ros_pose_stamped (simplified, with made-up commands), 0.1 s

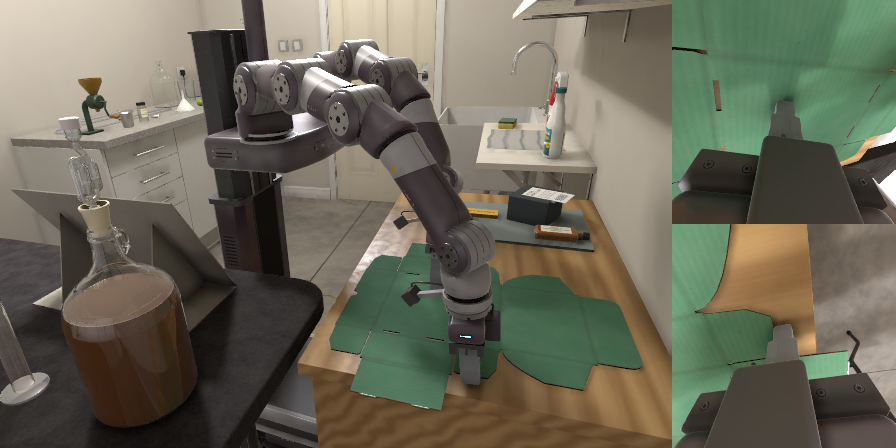R 546 -460 13, 10 0 -100, 5 -100 1, 0. L 448 -219 16, 2 -38 -93, 4 -93 38, 0. Base. Camera 578 -1034 519, -37 84 -40, 92 38 -5
right_pose: {position: {x: 0.5457, y: -0.4598, z: 0.0133}, orientation: {x: 0.998, y: 0.025, z: 0.050, w: 0.003}}
right_gripper: {position: 0.0000}
left_pose: {position: {x: 0.4478, y: -0.2193, z: 0.0160}, orientation: {x: 0.981, y: 0.022, z: 0.005, w: 0.192}}
left_gripper: {position: 0.0000}
base: {forward: 0.0000, left: 0.0000, turn_left: 0.000}

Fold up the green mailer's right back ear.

right_pose: {position: {x: 0.5459, y: -0.4564, z: 0.0158}, orientation: {x: 0.998, y: 0.025, z: 0.049, w: 0.000}}
left_pose: {position: {x: 0.4481, y: -0.2193, z: 0.0100}, orientation: {x: 0.981, y: 0.024, z: 0.005, w: 0.191}}
left_gripper: {position: 0.0001}
base: {forward: 0.0000, left: 0.0001, turn_left: 0.000}
